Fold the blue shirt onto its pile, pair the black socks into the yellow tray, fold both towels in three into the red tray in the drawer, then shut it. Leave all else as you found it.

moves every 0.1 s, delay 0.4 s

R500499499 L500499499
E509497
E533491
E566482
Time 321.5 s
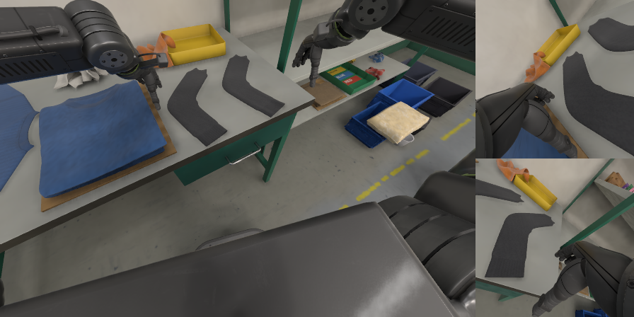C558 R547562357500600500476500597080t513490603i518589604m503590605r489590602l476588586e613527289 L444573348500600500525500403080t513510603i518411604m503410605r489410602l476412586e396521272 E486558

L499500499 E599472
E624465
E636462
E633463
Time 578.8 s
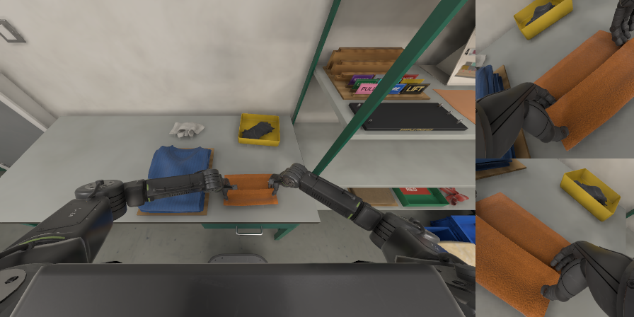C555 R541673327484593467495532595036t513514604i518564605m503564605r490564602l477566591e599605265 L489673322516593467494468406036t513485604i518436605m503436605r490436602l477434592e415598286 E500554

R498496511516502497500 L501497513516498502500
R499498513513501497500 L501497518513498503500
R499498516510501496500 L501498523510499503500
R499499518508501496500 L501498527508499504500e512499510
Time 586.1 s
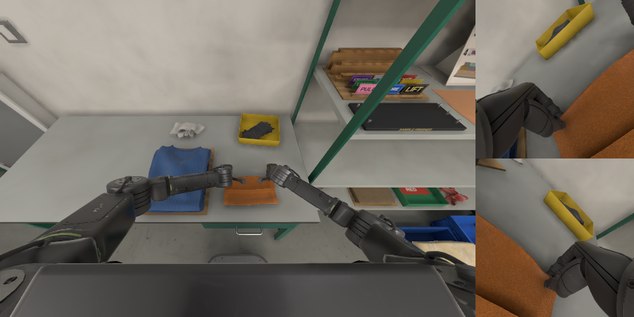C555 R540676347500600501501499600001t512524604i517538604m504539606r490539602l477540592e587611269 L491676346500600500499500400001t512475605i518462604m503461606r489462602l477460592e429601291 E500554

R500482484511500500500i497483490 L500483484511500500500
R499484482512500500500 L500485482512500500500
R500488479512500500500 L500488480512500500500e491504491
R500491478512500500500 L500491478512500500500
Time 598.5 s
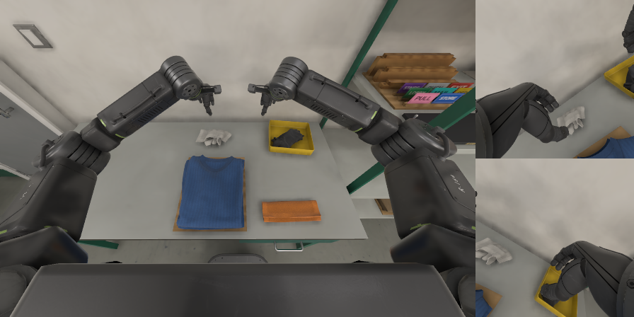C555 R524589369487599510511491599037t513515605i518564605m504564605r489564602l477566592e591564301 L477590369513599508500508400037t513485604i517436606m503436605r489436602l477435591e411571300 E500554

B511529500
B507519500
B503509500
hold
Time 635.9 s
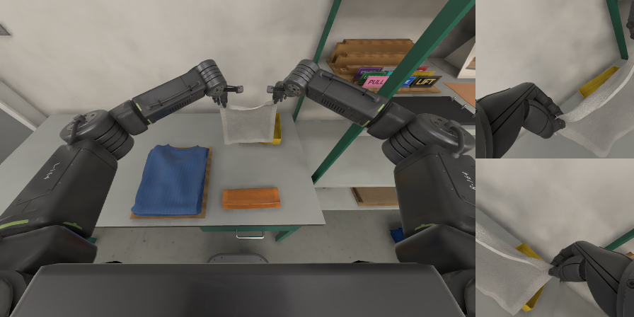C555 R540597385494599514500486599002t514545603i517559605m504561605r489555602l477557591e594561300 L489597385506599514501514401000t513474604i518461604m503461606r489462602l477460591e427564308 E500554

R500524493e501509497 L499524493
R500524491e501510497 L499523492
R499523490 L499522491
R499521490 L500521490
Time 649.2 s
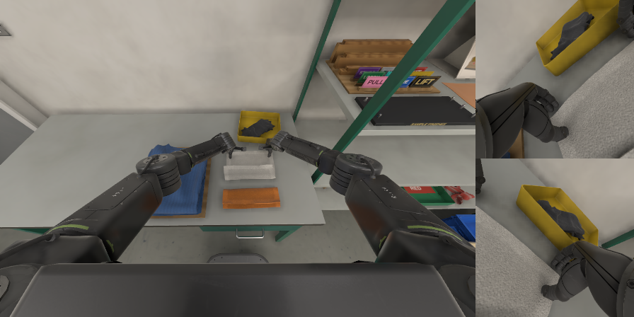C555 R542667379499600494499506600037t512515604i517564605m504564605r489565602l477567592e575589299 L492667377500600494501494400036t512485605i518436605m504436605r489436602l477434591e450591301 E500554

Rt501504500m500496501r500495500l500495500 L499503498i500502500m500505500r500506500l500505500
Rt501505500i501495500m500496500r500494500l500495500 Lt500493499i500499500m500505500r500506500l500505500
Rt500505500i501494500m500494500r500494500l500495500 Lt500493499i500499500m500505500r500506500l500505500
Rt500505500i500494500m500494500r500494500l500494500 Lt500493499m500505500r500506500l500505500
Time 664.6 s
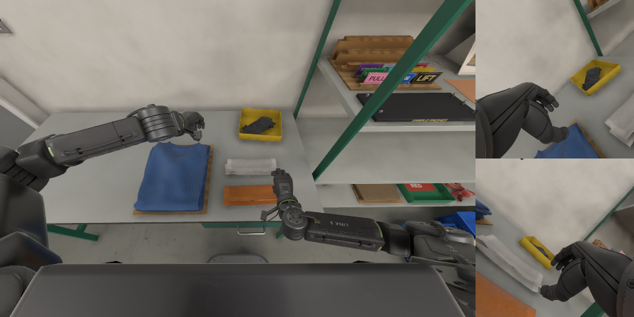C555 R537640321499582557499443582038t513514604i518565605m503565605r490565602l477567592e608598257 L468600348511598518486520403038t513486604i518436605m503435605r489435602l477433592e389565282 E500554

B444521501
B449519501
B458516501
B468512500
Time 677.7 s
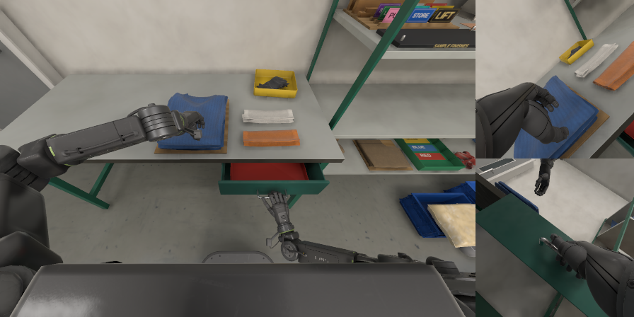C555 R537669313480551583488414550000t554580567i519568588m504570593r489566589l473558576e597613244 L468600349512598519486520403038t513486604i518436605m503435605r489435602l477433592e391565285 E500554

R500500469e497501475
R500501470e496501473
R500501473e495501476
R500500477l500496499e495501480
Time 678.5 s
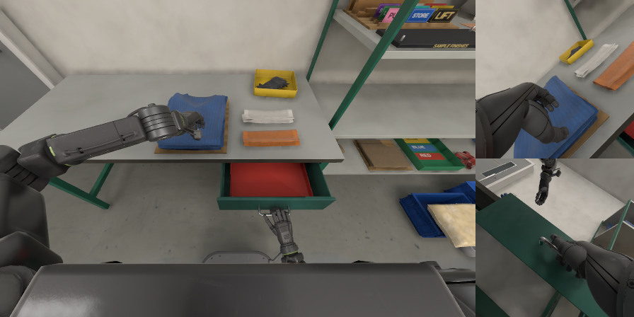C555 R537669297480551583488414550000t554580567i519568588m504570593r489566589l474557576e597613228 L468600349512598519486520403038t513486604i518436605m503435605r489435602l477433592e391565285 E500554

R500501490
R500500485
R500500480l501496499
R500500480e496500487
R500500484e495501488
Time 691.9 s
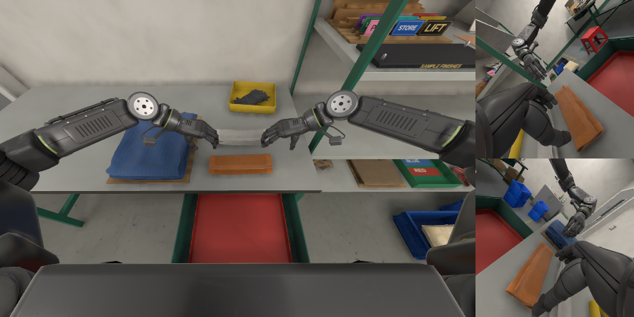C555 R535601334481598507402481499080t513489603i518589604m504590605r490590602l477586587e617554280 L474601334519598507402519502052t513493604i518429605m503428605r489428602l477426592e389562283 E500554

hold
hold
hold
R499504500t500502501i500498501m500497501r500497500l500498501 L501504500t500501500i500499500m500499500r500499500l500499500
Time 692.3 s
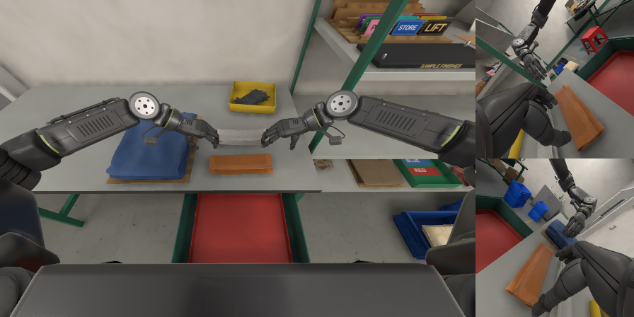C555 R535602334480598507402480499080t513489603i518589604m504590605r490590602l477586587e616554280 L474602334519598507402519502052t513493604i518429605m503428605r489428602l477426592e389562283 E500554

R498508501t500508501i500492501m500491500r500491500l500493503 L502508501
R497515503t499511501i500488501m500488500r500487500l500490505 L502515502
R496520504t499512501i500488501m500489500r500487500l500495502 L503520503i500499500
R495523505t500504500i500499500m500499500r500495500 L503523504499500500500
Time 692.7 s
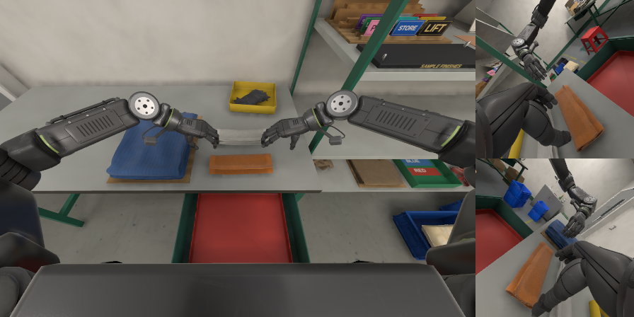C555 R535601334481598507402481499080t513489603i518589604m504590605r490590602l477586587e616554280 L474601334519598507402519502052t513493604i518429605m503428605r489428602l477426592e389562283 E500554

R495524505499500500500t501515500i500494500m500496500r500496500l500498501 L504524504
R495524505t500503500i500497500m500495500r500497500 L504524504
R495524505t500503500m500495500 L504525504
R495525505t500504500i500498500m500498500 L504524504500499500500
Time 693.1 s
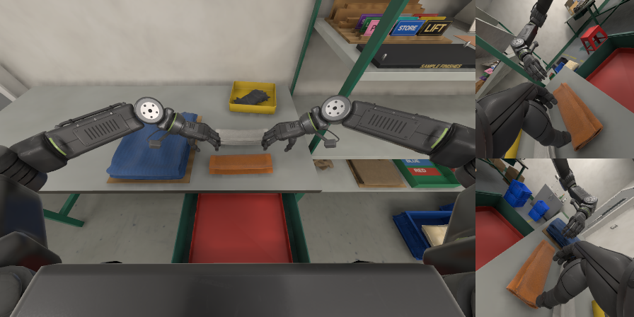C555 R534607336481598507402481499063t512501605i518577606m504578605r490576602l477577591e615556282 L475607335519598507402519502053t513494604i518428605m503428605r489427602l476425592e390564284 E500554

R495524505500500499500t501516499i500493500m500497500e490508510 L504524503
R496520504t500500499i500501500m500499500 L503520503
R497515503t499494500i500501500 L503516502500500500500
R498509501500500500500t499490500 L502509501
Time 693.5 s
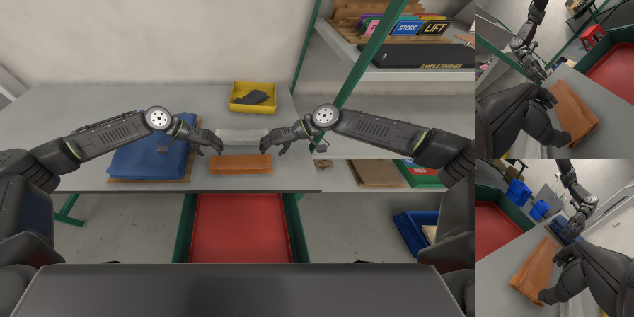C555 R532615338480598505402480499054t513507605i518574606m504574605r490573602l477575592e612560284 L477615337519598506402519502053t513494604i518427605m503428605r489427602l476425592e393568286 E500554

hold
hold
hold
hold
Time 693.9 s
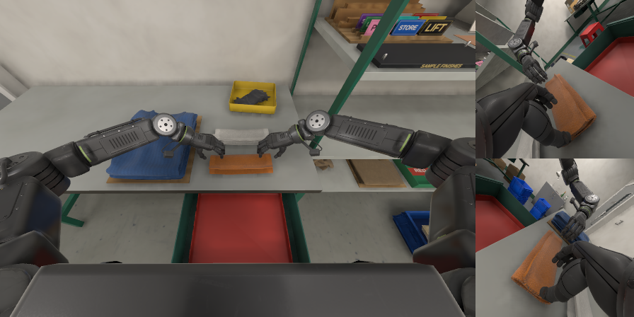C555 R531621339481598505402481499048t513511604i518572606m504572605r490573602l477575592e610562287 L478621338519598505402519501053t513494604i518427605m503428605r489427602l476425592e395572286 E500554

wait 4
R499501499 L500501499
R498503499 L501503499499500500500e502499502
R497506499 L502506499
R497508499499500500500 L503508499
R497510499 L503510499
R497510498 L503511499499500500500
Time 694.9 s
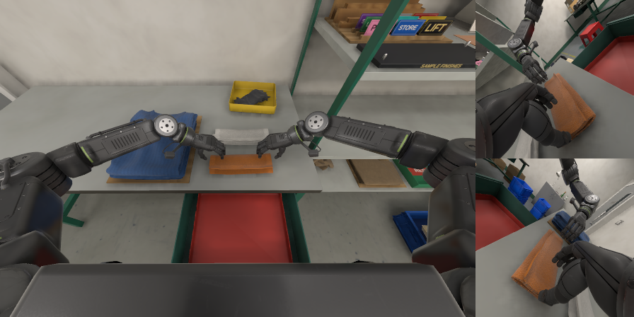C555 R531622339481598505402481499053t512506604i518573606m504572605r490573602l477575592e609563287 L478622338519598505402519501053t513494604i518427605m503428605r489427602l476425592e395573287 E500554

R497510498499500500500 L502511499
R498510499 L501510499
R498510499 L501510499
R499510499 L501510499
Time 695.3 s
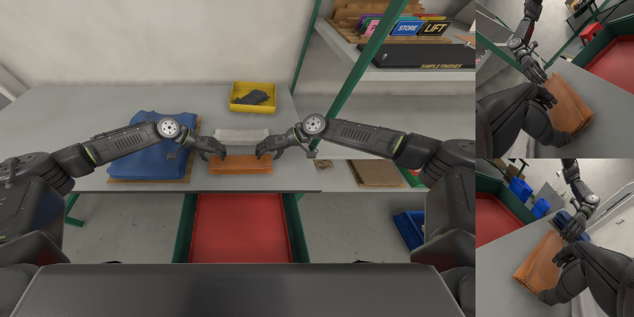C555 R530625339481598504402481499053t512506604i518573606m504572605r490573602l477575592e608565288 L479625338519598504402519501053t513494604i518427605m503428605r489427602l476425592e396573287 E500554

R499509499 L501509498
R500507499 L500507499
R500505499 Lt500500501
hold
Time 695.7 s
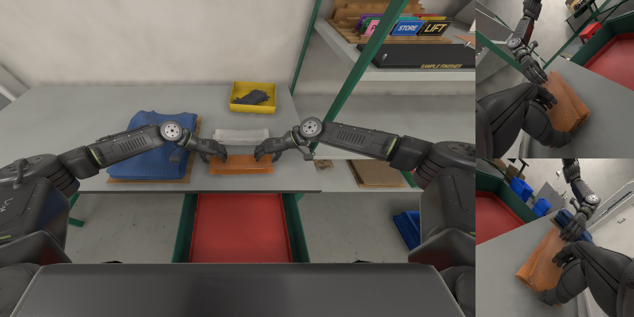C555 R529629339481598503402481500053t512506604i518573606m504572605r490573602l477575592e607567288 L479629338519598503402519501053t513494604i518427605m503428605r489427602l476425592e397575288 E500554

hold
Rt501500500 L500504499
Rm499500500 Lt500501500
hold
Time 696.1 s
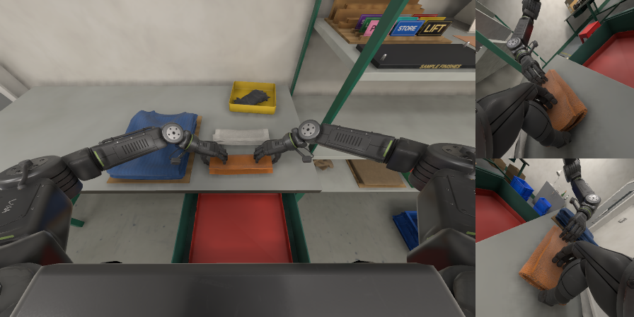C555 R529631339481598504402481500054t512506604i517573606m504573605r490573602l477575592e606568289 L480631338519598504402519501054t513494604i518427605m503427605r489427602l476425592e398576288 E500554

R499503499t501506500i500497499m500495500r500495500l500496500 Lt500496500i500505500m500505500r500505500l500505500
R498503499500500502500i500497500 L502504499500500498500
R497503500i500496500m500495500r500495500 L503504500500500497500i500505500m500505500r500505500
R496503500500500503500i500495500m500495500r500495500l500497500 L504504500500500496500t500495500i500505500m500505500r500505500l500504500
R496503500500500503500t500506500i500495500m500495500r500495500l500496500 L504504500t500495500i500505500m500505500r500505500l500504500
R496503499500500504500i500495500m500495500r500495500l500496500 L504504499500500496500t500498500i500505500m500505500r500505500l500505500
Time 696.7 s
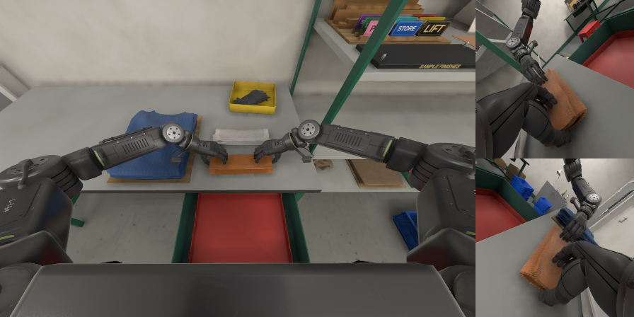C555 R529631340481598504402481500054t512506604i517573606m503573605r490573602l477575592e606568289 L480631338518598504402518501053t512493605i518427605m503427605r489427602l476425592e398576288 E500554

R496503499i500495500m500495500r500495500l500496500 L504505499500500496500t500499500i500505500m500505500r500505500l500504500
R495503499500500504500t500506501i500495500m500494500r500495500l500496500 L504505499500500496500i500505500m500506500r500505500l500504500
R495503500i500495500m500494500r500495500l500496500 L504505499500500496500i500505500m500506499r500505500l500505500
R495503500500500504500i500494500m500494500r500495500l500496500 L504505499t501498501i500505500m500506500r500505500l500505500
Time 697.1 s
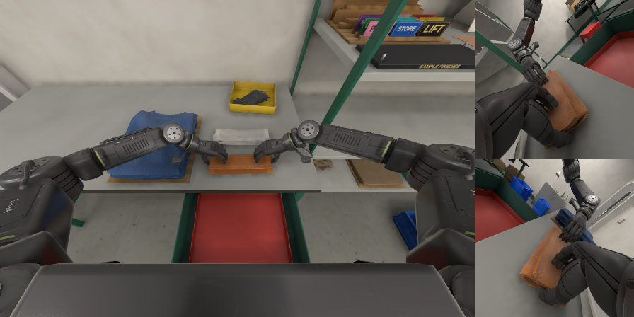C555 R528631340480598504402480500046t512508604i517568605m503567606r490565602l477568592e606569289 L481631339520598504402520500048t512495604i518434605m503433606r489435602l477433592e398577289 E500554

R496504500t501505500i500494500m500494500r500495500l500496500 L505506499499500496500i500505500m500506500r500505500l500505500
R496504499499500504500t501506500i500494500m500494500r500495500l500496500 L505506499499500496500i500505500m500505500r500505500l501505500
Rt501506500i500494500m500493499r500495500l500495500 L504506499499500496500t501497501i500505500m500506500r500505500l501506500
R497504500t501507500i500493500m500493499r500495500l500495500 L503507499500501496500t501497501i500506500m500506500r500505500l500506500
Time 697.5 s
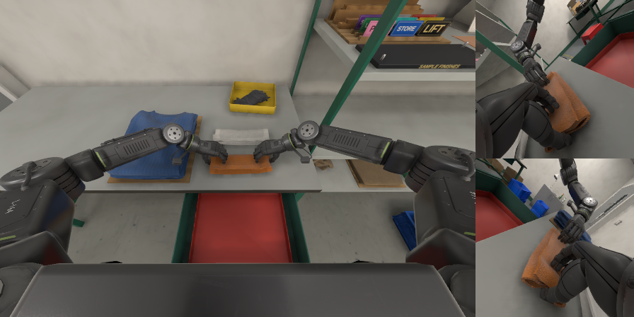C555 R527631340477597504403477500039t512510605i517562605m503561606r490559602l477563592e606570289 L482631339523597504403523500045t512497604i518439605m503439606r489441602l476438592e399578288 E500554

Ri500493500m500493499r500495500l500495500 Lt501498501i500506500m500506500r500505500l500505500
Rt501507499i500492499m500493499r500495500l500495500 Lt501498500i500506499m500506499r500505500l500506500
Rt501508500i500491499m500493499r500495500l500494500 Lt501499500i500506499m500506499r500505500l500506500
Rt501507500i500491499m500493499r500495500l500494500 Li500506500m500506500r500506500l500506500
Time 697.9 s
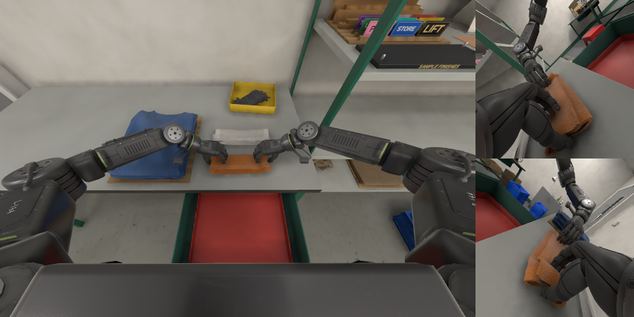C554 R525631340474596504403474500031t512513605i517557606m503556606r490554602l477558592e605571289 L483630339525597504403525500043t512501604i518445606m503445606r489447602l477444592e399578289 E500554

Rt500507500i500496499m500493499r500495500l500494500 Lm500505500r500506500l500506500
Rt500509500m500498499r500494500l500494500 Li500505500m500506499r500506500l500506500
R501504500500500500500t500512498i500491497m500495498r500494499l500494500 Li500506499m500507499r500506499l500505500
Rt501524492i499483494m500492496l500495500 Li500506498m500507499
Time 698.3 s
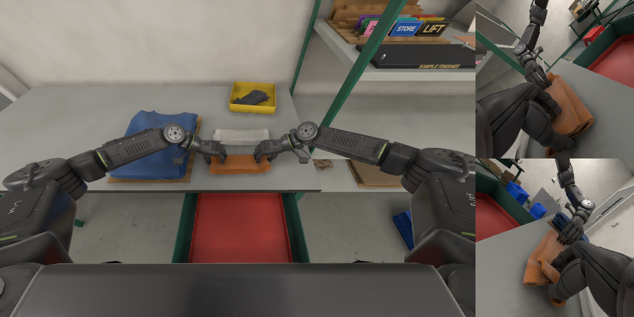C554 R525631340473596503404473499022t512517605i518552606m503552606r490549602l477553592e605572289 L483630339526597504403526501039t512502604i518450605m503451605r489452602l477451592e399579289 E500554

Rt503534485i498476491m501487495r500495499l501496500 Li500506498
R502503500t503534484i498476490m501487494r501493497 Lt501490501m501503498r500501500
Lt501476500i499509497m501506496
Rt502530485i497475489m500487494r502493497l500499499 Lt502463496i498514493m502509494
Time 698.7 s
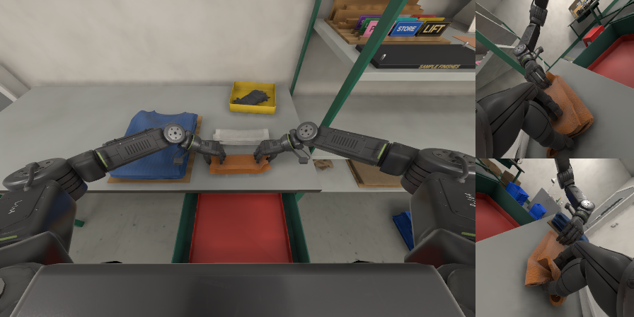C554 R525631340472596504404472499017t513521605i518551606m503550606r489544603l476545592e605572289 L483630339526597504403526501033t512502604i518456606m503457606r489460603l476459592e399579289 E500554

Rm500486494 Lt502461494i498514492m501509494
Rt502531484i497474488m501486494 L503506499t504462488i497514492m501509496
Rr501494497
Rt502532484i497474488m503487494 Lt505472490
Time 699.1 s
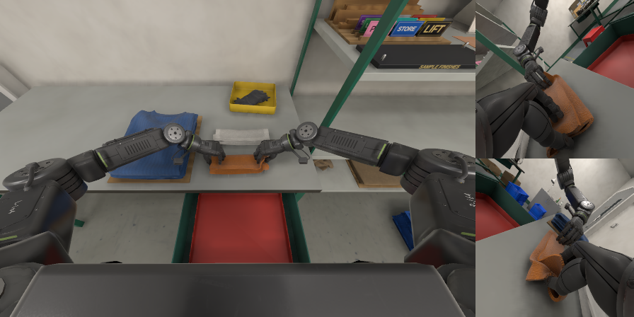C555 R525631340472596504404472499007t515528604i518548607m504548606r489542603l477541592e605572289 L483630339526597504403526501028t512501604i518461604m503459606r489462602l476460592e399579288 E500554

Lt505471489
Lt505470489
hold
L501503500
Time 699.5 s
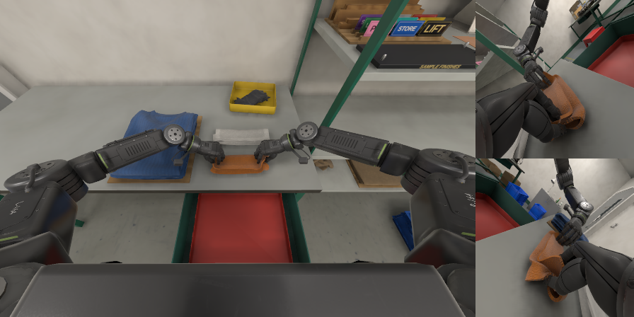C555 R525631340472596504404472499006t516528604i518548607m503546606r490542603l477540591e606572289 L483631338527596504404527501002t511481604i517467602m504464603r489462602l476460592e400580288 E500554

R503502499 L501501500
R502499499 L501498500
R501495498 L501495500
R501492498t501533483 L501491499t505470488
R501489498 L500489499
R501488498 L500488498e498491503
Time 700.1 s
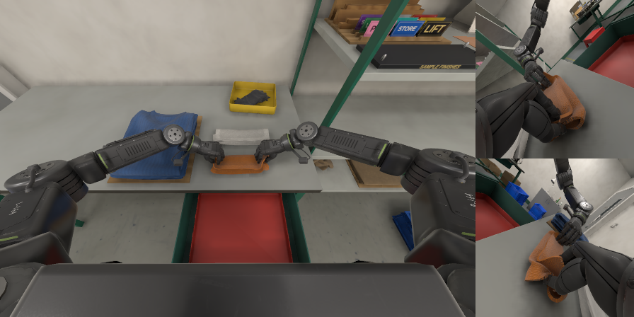C555 R525631340472596504404472499005t516528604i519547607m507545606r489541603l477540591e606572289 L483631338528596504404528501002t511481604i517467602m503465604r489462602l476460592e399580288 E500554

R500488498 L500488498e498492502
R499488497 L500487497
R499488496 L500487497
R500488496e503491500 L500488496
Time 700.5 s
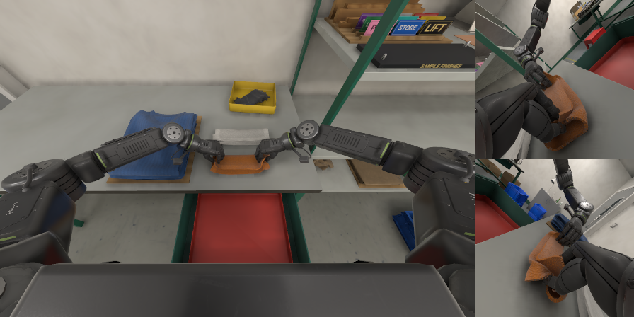C555 R524629339472596503404472499005t516528604i518546607m507544606r489540602l477540591e606570288 L483629338528596503404528501002t511480604i517466602m503464604r489462602l476460592e398579287 E500554

R500487495 L500488496
R500488495 L500489496
R500490496 L500490497
R500494496 L500493497
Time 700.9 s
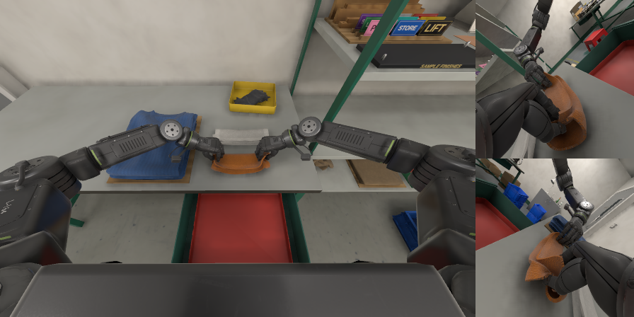C555 R524625339473596503404473499005t516528604i518546607m507544606r489540602l477540591e607568288 L483625337528596503404528501002t511480604i517466602m503464604r489462602l476460592e397576287 E500554

hold
hold
R500499499
hold
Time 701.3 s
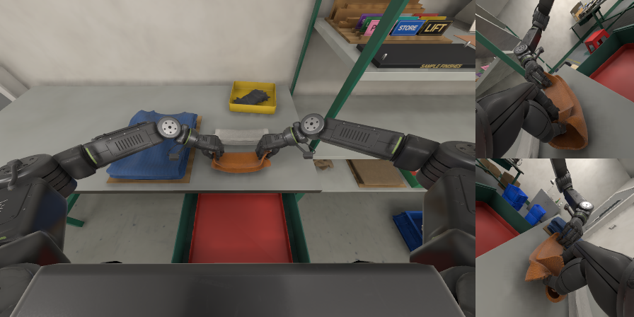C555 R524621337473596503404473499005t516528604i518546607m507544606r489540602l477540591e608565287 L483621336528596504404528501002t511480604i517466602m503464604r489462602l476460592e396574287 E500554

hold
R500496495 L500497495
R499493490 L499494489
R499490482 L498490482
R498488477 L498488476
R498489473 L498489473
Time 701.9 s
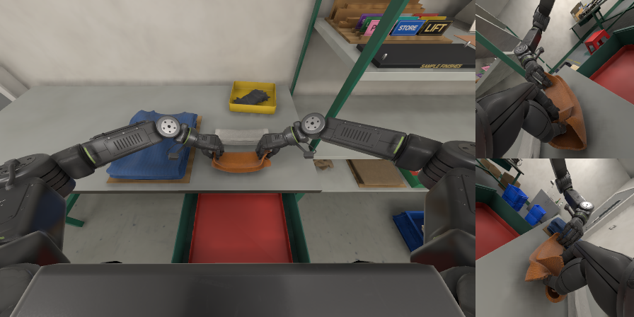C555 R524620337473596503404473499005t516528604i518546607m507544606r489540602l477540591e608565287 L484620336528596503404528501002t511480604i517466602m503464604r489462602l476460592e396574287 E500554

R499492471 L499492471e488491489
R500495470 L500495470
R500497470 L500497469
R500498469 L500498468
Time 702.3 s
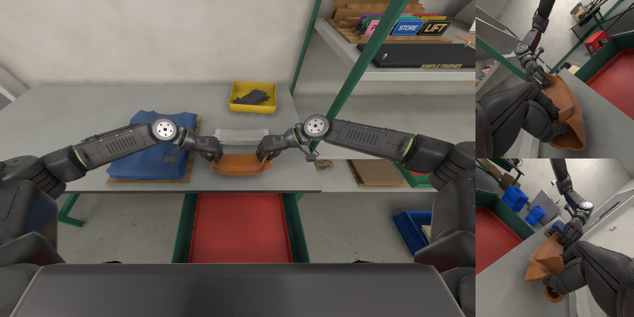C555 R524617332473596504404473499005t516528604i518546607m507544606r489540602l477540591e611563285 L483618331528596504404528501002t511480604i517466602m503464604r489462602l476460592e393572284 E500554

R500498468e510495487 L500498468
R500499468e509494488 L500499468
R500499468e509493488 L500499468
R500499468 L500499469
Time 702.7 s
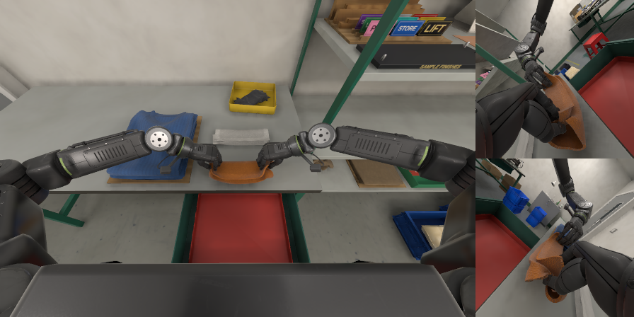C555 R524616322473596504404473499005t516528604i518546607m507544606r489540602l477540591e615561281 L483616321528596504404528501002t511480604i517466602m503464604r489462602l476460592e389570280 E500554

R500500468 L500500469
R500503469 L500503469
R500505469 L500506469
R500508470 L500508469
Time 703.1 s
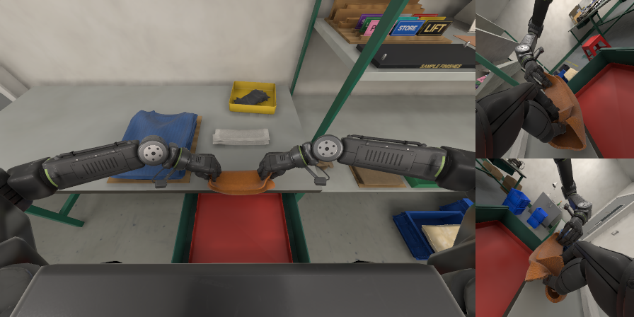C555 R523615313473596504404473499005t516528604i518546607m507544606r489540602l477540591e618559276 L483615311528596504404528501002t511480604i517466602m503464604r489462602l476460592e385569276 E500554

R500510470 L500510470
R500512470 L500512470
R500513471 L500513472
R500514472 L500514472
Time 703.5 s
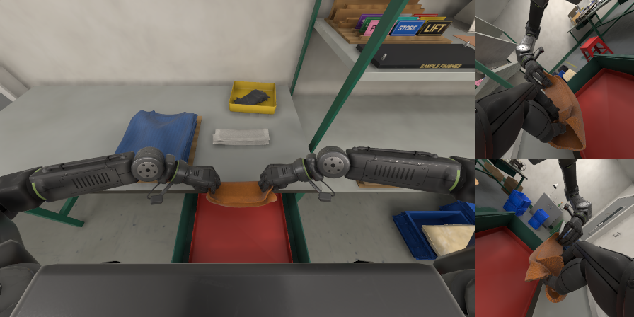C555 R524616301473596504404473499005t516528604i518546607m507544606r489540602l477540591e621559272 L483616300528596504404528501002t511480604i517466602m503464604r489462602l476460592e382568271 E500554

R500514473 L500514473
R500515473 L500515473
R500517474 L500517473e498505492
R500519474 L500518474
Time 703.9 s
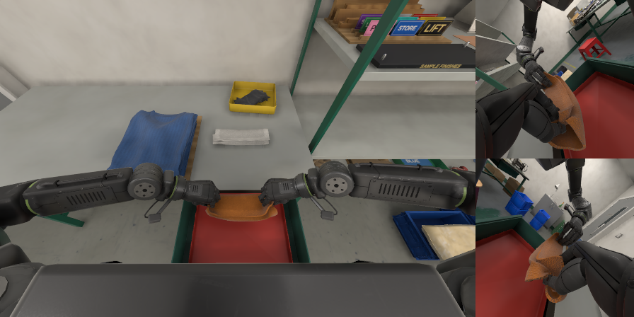C555 R523620292473596503404473499005t516528604i518546607m507544606r489540602l477540591e623560268 L483621291528596504404528501002t511480604i517466602m503464604r489462602l476460592e381569267 E500554

R500520475 L500520475
R500520476 L500521476
R500521477 L500521477
R500522478 L500522478
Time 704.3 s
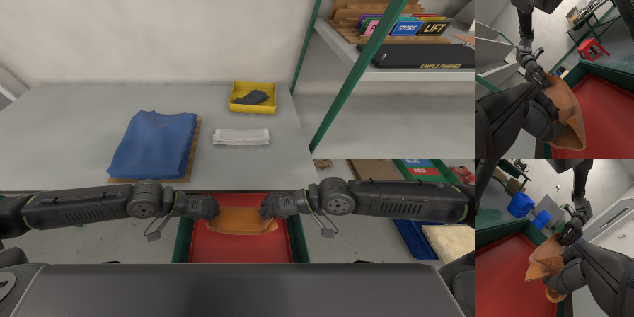C555 R523626283473596504404473499005t516528604i518546607m507544606r489540602l477540591e624562265 L483626282528596504404528501002t511480604i517466602m503464604r489462602l476460592e380571264 E500554

R500523480 L500523479
R500524480 L500524480
R500525481 L500525481
R500525482 L500526483
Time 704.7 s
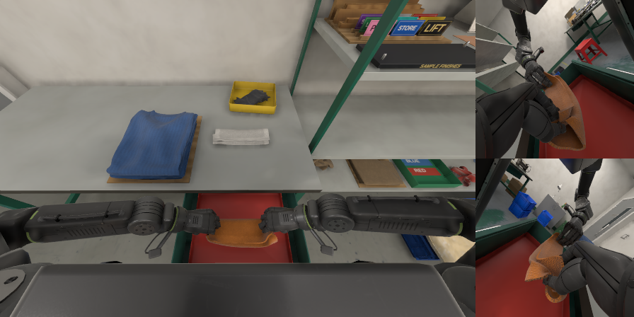C555 R524633275473596503404473499005t516528604i518546607m507544606r489540602l477540591e624567262 L483633274528596504404528501002t511480604i517466602m503464604r489462602l476460592e379574261 E500554

R500526485 L500526485
R500527489 L500527489
R501528493 L500528493
R500529495 L500529496
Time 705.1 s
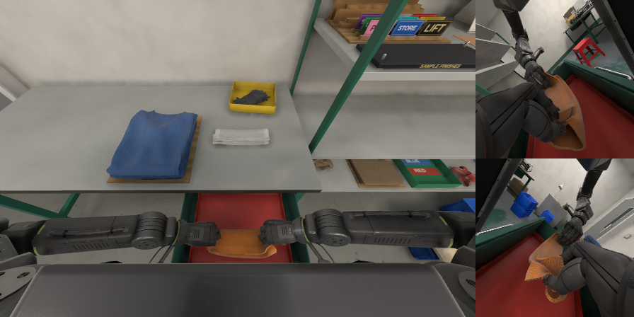C555 R523641269473596503404473499005t516528604i518546607m507544606r490540602l477540591e623572260 L483641268528596503404528501002t511480604i517466602m503464604r489462602l476460592e380579257 E500554

R500529497 L500529497
R500525498 L499525497
R501520499 L499520498
R500512499
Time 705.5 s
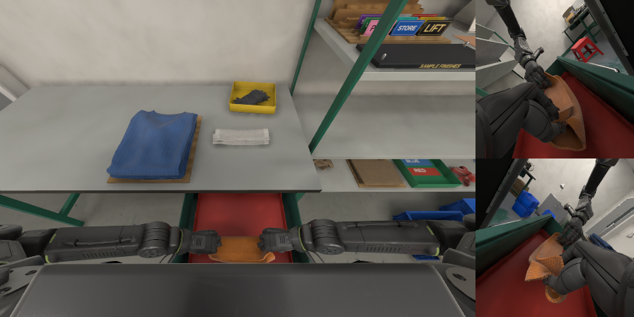C555 R523651266472596503404472499005t516528604i518546607m507544606r490540602l477540591e622578259 L483651265528596503404528501002t511480604i517466602m503464604r489462602l476460592e382584256 E500554

L500505499
hold
hold
L500500500
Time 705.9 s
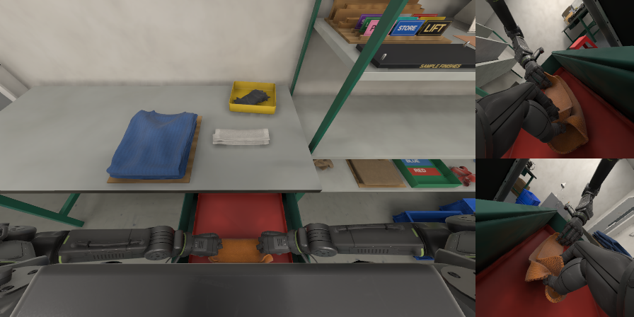C555 R523658265473596503404473499005t516528604i518546607m507544606r490540602l477540591e619582259 L483659264528596503404528501002t511480604i517466602m503465604r489462602l476460592e384588256 E500554

hold
R501499499t500529486i497480491m497491495r500499499l499502501 L499500500500500501500t504474491i498509495m501503498r500497501l499497500
R502499499500500498500t498511496i499496498m497504500r499513501l497512503 L498500499500500502500t503489497i500491502m500488502r499488502l497488502
R503499499500500497500t496488501i499518501m498520501r499528502l498525502 L498499499500500503500t502506501i502471504m499470504r499475502l498473501
R503500499500500496500t496480501i500524499m498526500r500525500l501527500 L497499499500500504500t501514501i501467503m499467501r500470500l501473500
R503500500500500496500t496476500i499524497m498522498l502520498 L497499500500499504500t501519501i499473500m500474499l502480498
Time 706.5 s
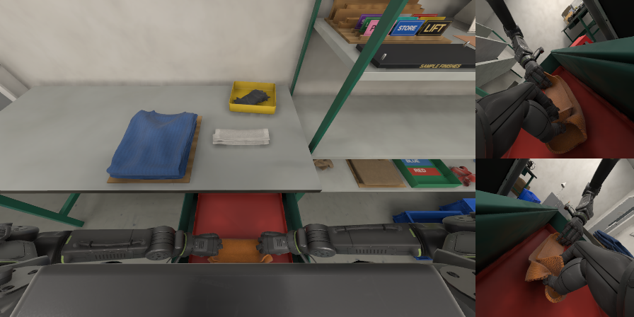C555 R523660265473596503404473499005t516528604i518546607m507544606r490540602l477540591e619583260 L483660264528596503404528501002t511480604i517466602m503465604r489462602l476460592e385588257 E500554

R503500500500500496500t499485499i499514497r501508498l501511498 L497500499500499504500t500511501i499484499m500488498r501489498l501490498
R502499499500500496500t500495499i499505499m500504499r501506499l501506499 L497500499500500504500t500504500i499494499r501495499l502494499
R502499499500500496500 L497500499500500504500
R503499499500500496500t500501500 L497499499500500504500
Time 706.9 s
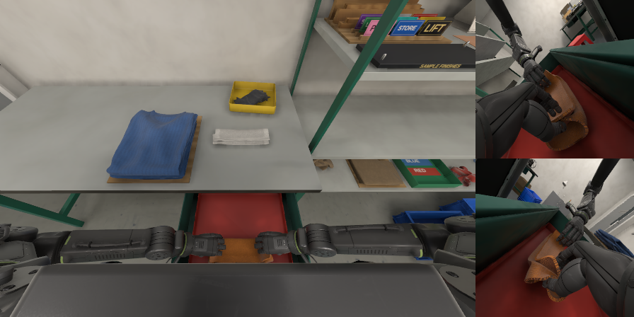C555 R524660265475597503403475499027t514520605i518559607m504560607r488562604l474562594e619583259 L482660264525597503403525501028t513482604i519443607m503440607r488440604l474438594e384588256 E500554

R503500500501500496500i500499500 L498499499500500504500
R503500499501500496500 L498499500501500504500
R502500499500500496500 L498499500501500504500
R502499499500500496500 L497500499500500504500
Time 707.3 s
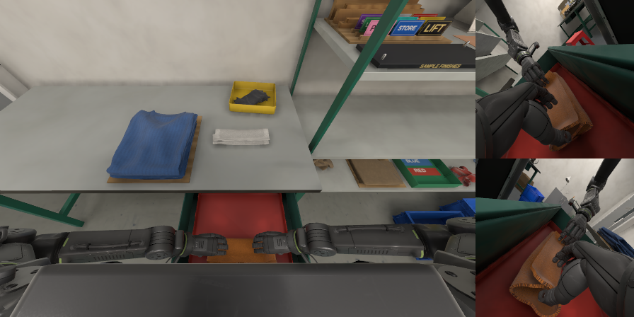C555 R525660265480598503402480499054t513506604i517573605m503572605r490571602l476574592e619583258 L481660264520598503402520501052t513493605i517428605m503428605r489428603l476426592e384588255 E500554

R502499499500500496500 L497500499500500504500
R503499499500500496500 L497500499500500504500
R503500499500500496500 L497500499500500504500
R503500499500501496500 L497499499500500504500
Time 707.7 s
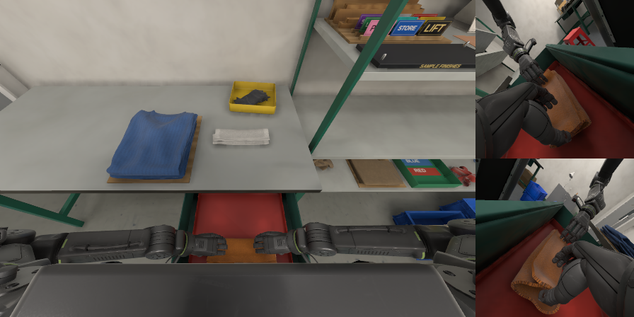C555 R526660265485599503401485499053t512506604i517572605m504572605r490572602l476574592e620583258 L480660264516599504401516501052t513493605i517429605m503428605r490428603l477426592e384589255 E500554

R503500499500501496500 L498499499500500504500
L498499499
L499500499500500502500
hold
